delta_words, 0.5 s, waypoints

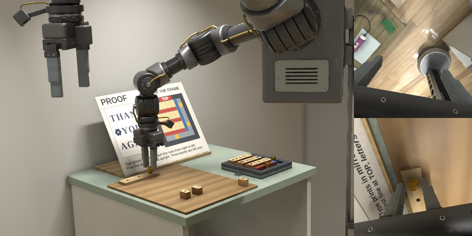R -117 572 1953, 0 100 1, 68 1 -73, 30. L -210 164 1119, 0 100 0, 26 0 97, 110. Camera 621, -1 21 98, 100 4 0

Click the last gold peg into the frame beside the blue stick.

R down 2 tipaway 0 close 30 L right 0 tipaway 0
